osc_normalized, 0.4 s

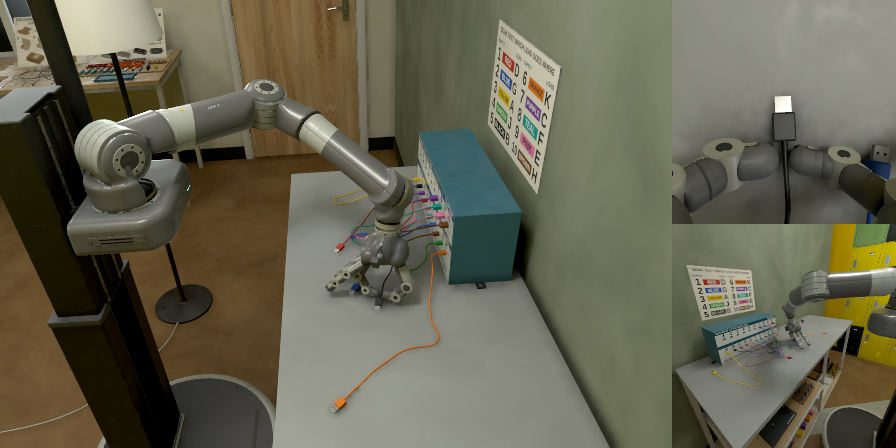R 611 -30 10, -11 -19 -97, -91 42 2, 7, tips 0 -16 158, 30 124 157, 0 14 160, -30 125 156. Base. Camera 510 -1015 893, 0 83 -55, 100 -4 -5

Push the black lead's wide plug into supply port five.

[0.000, 0.000, 0.000, -0.003, -0.003, 0.018, 0.98, 0.000, 0.024, 0.002, 0.000, 0.000, 0.000, 0.000, -0.025, -0.002, 0.000, 0.000, 0.000, 0.000, 0.000, 0.000]
